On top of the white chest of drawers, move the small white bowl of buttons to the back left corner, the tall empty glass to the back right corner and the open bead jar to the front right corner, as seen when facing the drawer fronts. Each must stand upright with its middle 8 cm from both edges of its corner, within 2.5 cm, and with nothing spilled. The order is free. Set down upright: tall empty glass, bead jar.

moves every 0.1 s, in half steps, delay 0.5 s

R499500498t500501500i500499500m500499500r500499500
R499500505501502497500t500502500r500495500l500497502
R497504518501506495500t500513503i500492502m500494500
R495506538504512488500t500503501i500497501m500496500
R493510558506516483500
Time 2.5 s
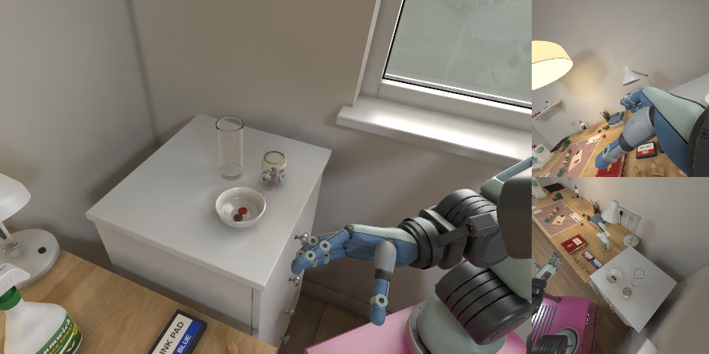C541 R526591303442519420418485556080t513490603i518589604m503590605r489590602l476588586e667559363

R491512571507520480500
R489516579509524476500
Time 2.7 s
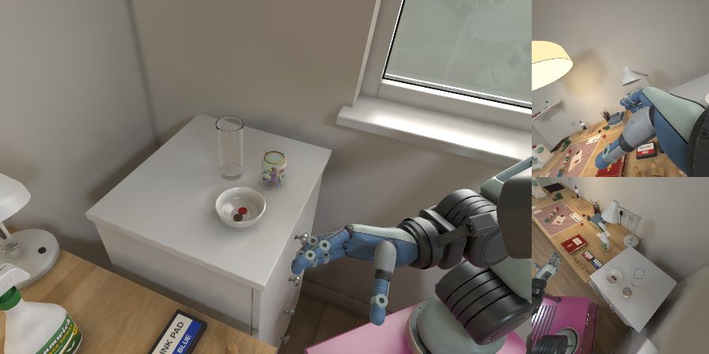C541 R525591303442519421419485556080t513491604i518588604m503589605r489588602l476587586e667559362

R488516582510526473500
R488514582508526474500
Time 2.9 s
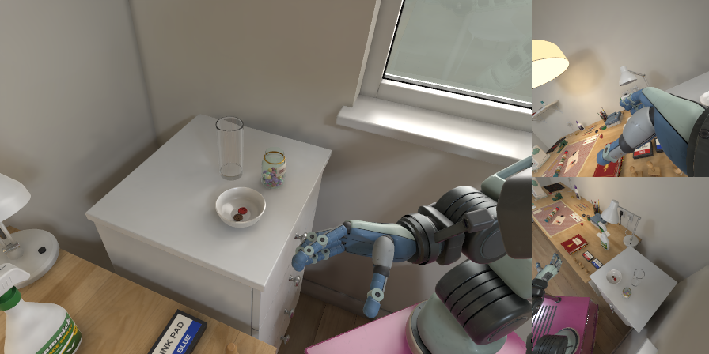C541 R525592307440523424420488559074t513497605i518583606m503585605r490585602l476585587e669560360

R488516582508524474500
R487516583508524474500
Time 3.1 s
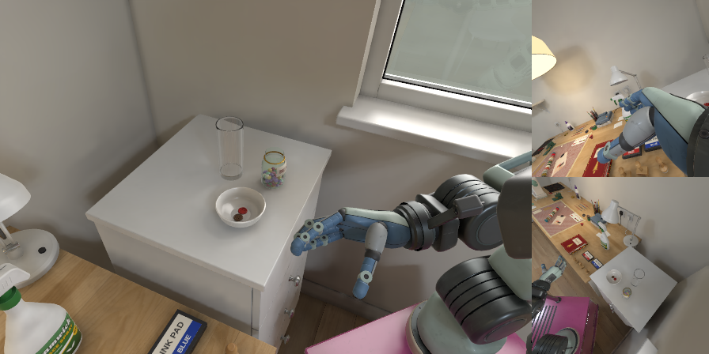C541 R524593315436529429424492565077t513495605i518585606m503585605r489585602l476585588e673561355

R487516583508526474500
R485514584509526476500
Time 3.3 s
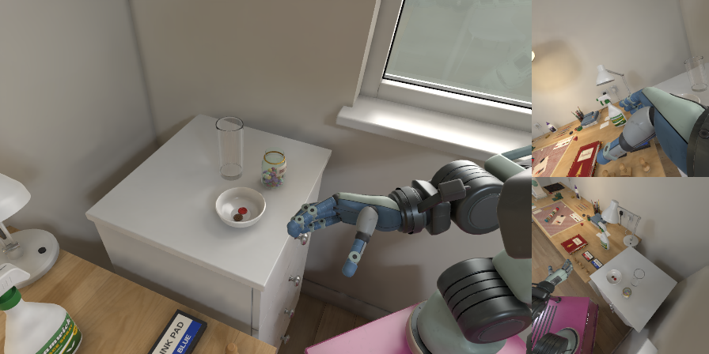C541 R523595325433538436430497572078t513494605i518585606m503585605r489585602l476585588e675561346

R487516583509524476500
R487516583508524474500e433482451
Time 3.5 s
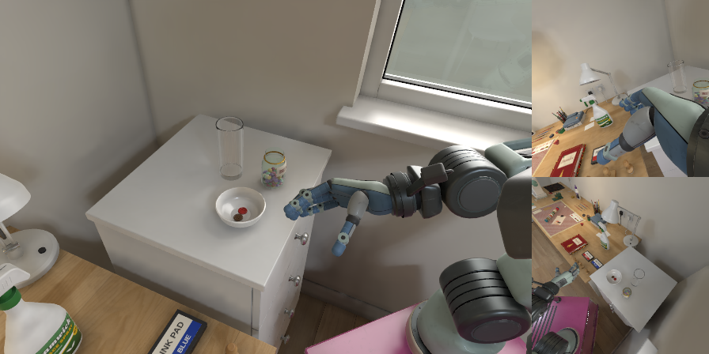C541 R521597334432546443437502578078t513494605i518585606m503585605r489585602l476585588e674561337

R487516583508526474500e427482460
R485516584510526473500
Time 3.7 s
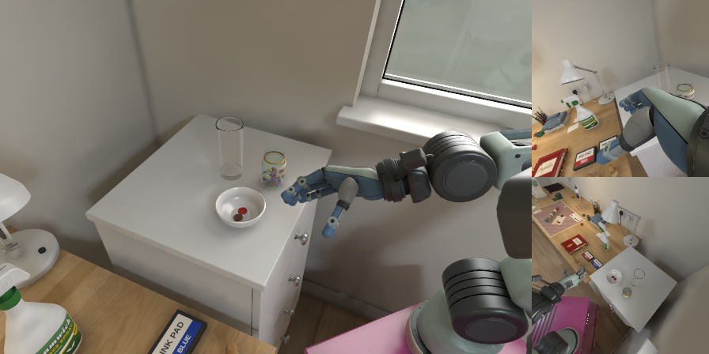C541 R520600344431554451445506583078t513494605i518585606m503585605r489585602l476585588e670559328

R485516584510526473500
R484516582509524476500
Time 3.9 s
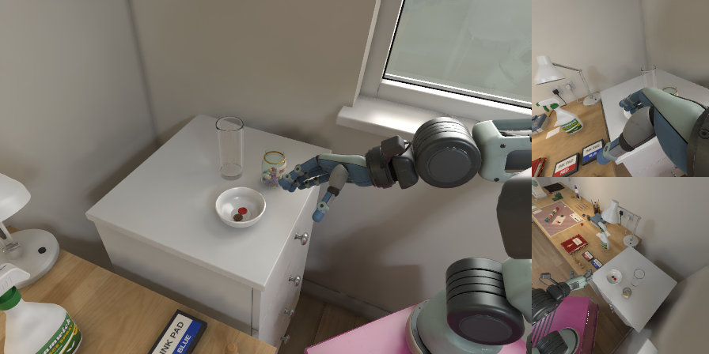C541 R519602353433562459453507588078t513494605i518585606m503585605r489585602l476585588e663558321

R485516584509524476500
R486516581509524476500
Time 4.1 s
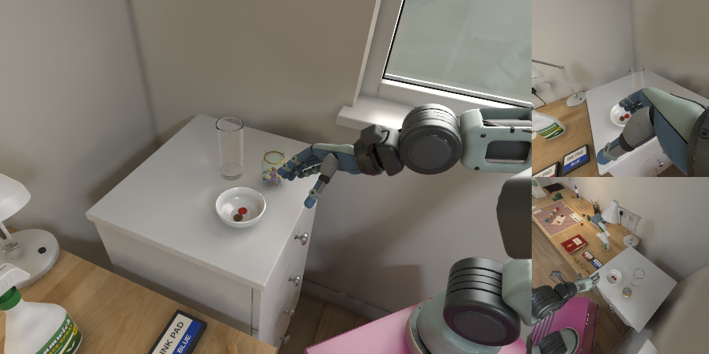C541 R518604363435569467463509592078t513494605i518585606m503585605r489585602l476585588e656556317

R486516581509526476500
R485516584508526474500e424482548
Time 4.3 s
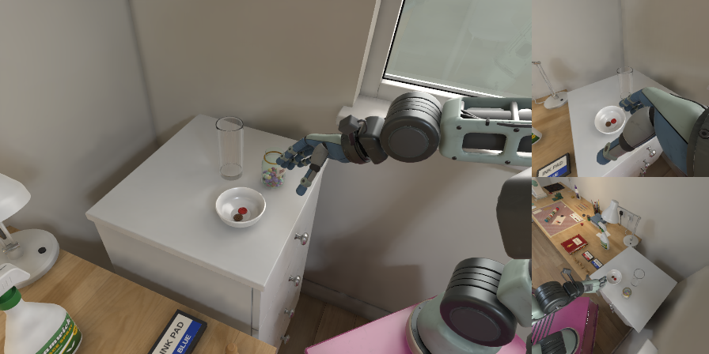C541 R516606372440576476473509596078t513494605i518585606m503585605r489585602l476585588e646554314

R486516581507524477500
R486514574508522479500
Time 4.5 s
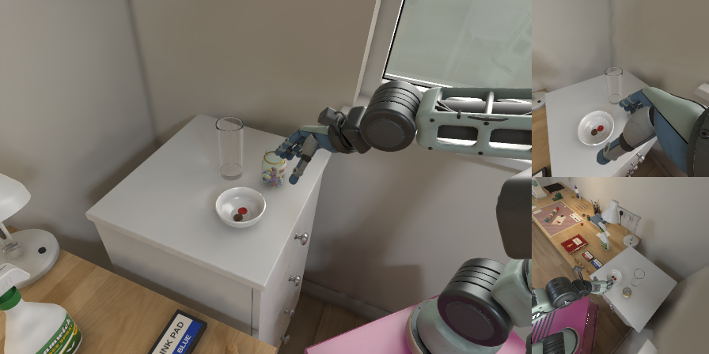C541 R515608382446582483482508598078t513494605i518585606m503585605r489585602l476585588e637552314

R488510558506518483500
R493508539504512488500
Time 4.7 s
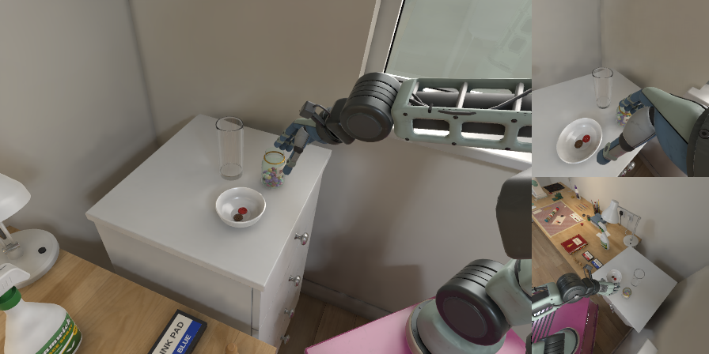C541 R513610391452587491493506600078t513494605i518585606m503585605r489585602l476585588e628550317

R496504521503506493500
R500500507501502497500
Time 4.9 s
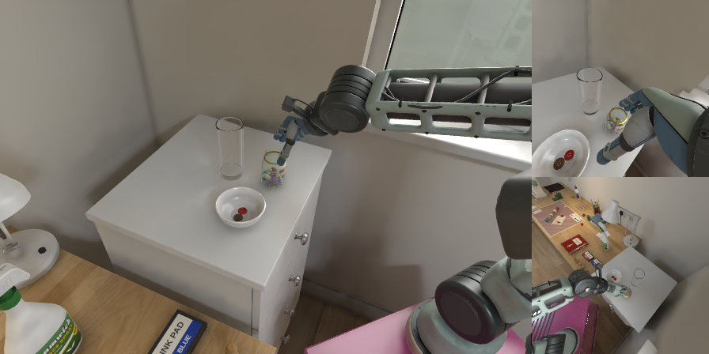C541 R512612401460592497502504600078t513494605i518585606m503585605r489585602l476585588e621548324

hold
hold
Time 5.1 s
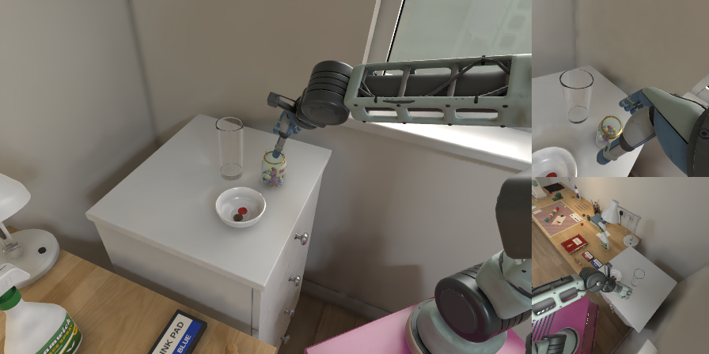C541 R511613408467594502510501600078t513494605i518585606m503585605r489585602l476585588e616547331

hold
hold
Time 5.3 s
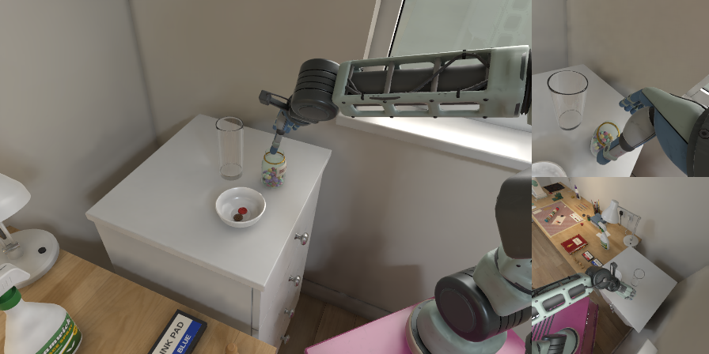C541 R511614411470595504512500599078t513494605i518585606m503585605r489585602l476585588e614547334

R501498497
R502498496
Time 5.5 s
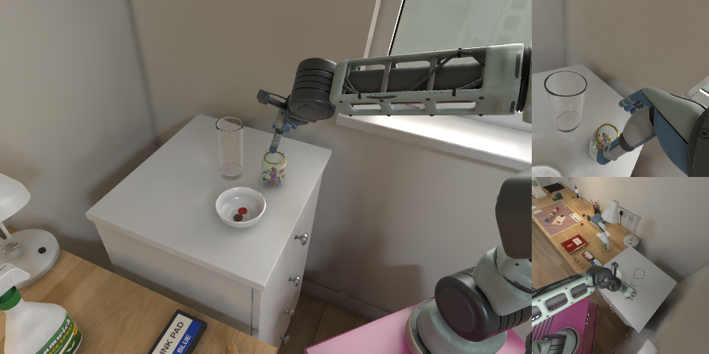C541 R511614411470595504512500599078t513494605i518585606m503585605r489585602l476585588e614547335

hold
R501498497
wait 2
R500512500
R498528501
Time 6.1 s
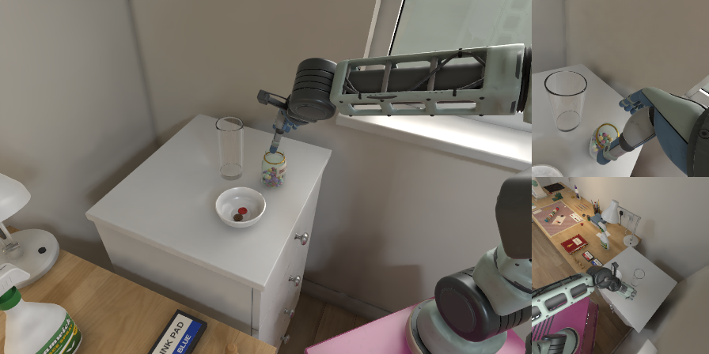C541 R511614411470595504512500599078t513494605i518585606m503585605r489585602l476585588e614547334

R497550502
R497566502
R497566502
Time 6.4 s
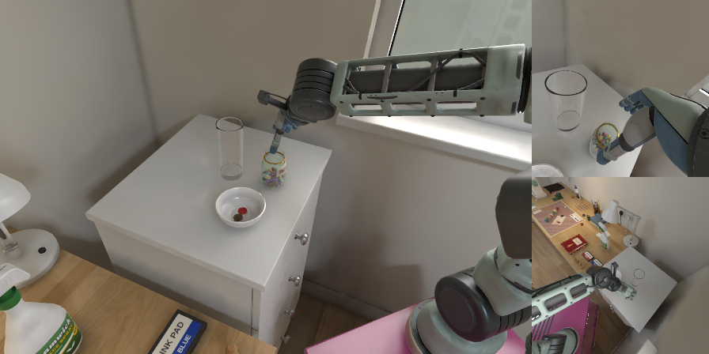C541 R511614411470595504512500599078t513494605i518585606m503585605r489585602l476585588e614547334

R497554502500502500500t500504500i500496500m500496500r500496500l500497502
R498540501t500512500i500489500m500488500r500488500l501490504
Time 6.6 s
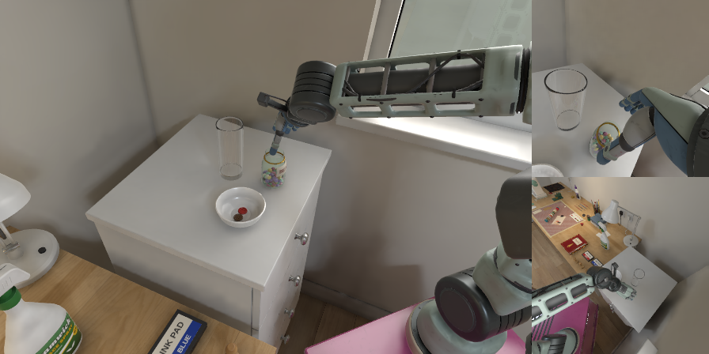C541 R511617411470595504512500599078t513494605i518585606m503585605r489585602l476585588e613547336

R499528498i500489500m500488500r500488500
R499514498t500510500i500490500m500488500r500488500l500492502
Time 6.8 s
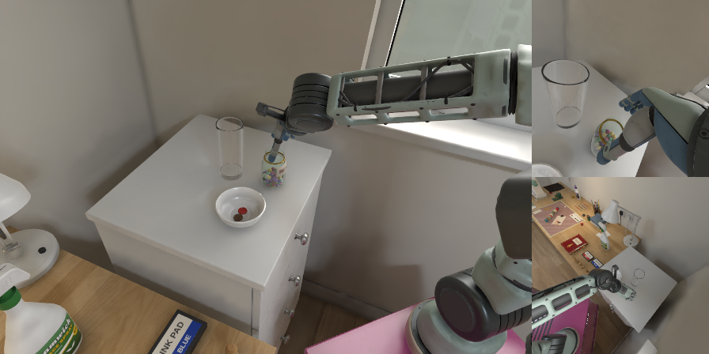C541 R510625411470595504512500599078t513494605i518585606m503585605r489585602l476585588e612547339

Rt500510500i500490500m500488500r500488500l500487501
Rt500499500i500493500m500501500r500488500l500487500
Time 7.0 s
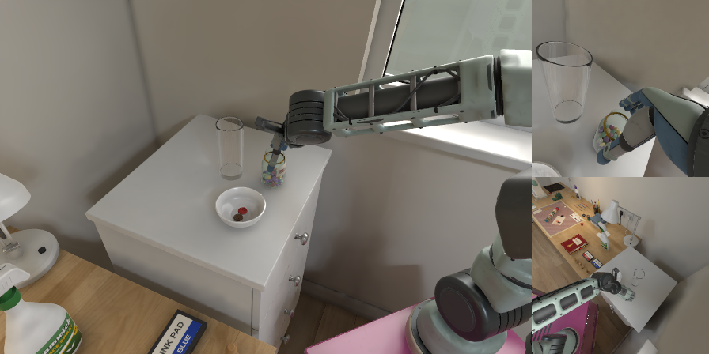C541 R510631412470595504513500599076t513495605i518583606m503584605r490584602l476584588e610547343

Rt500509500i500500499m500500499r500499500l500499500
Rt500519498i500498499m500499499r500504500l500505500
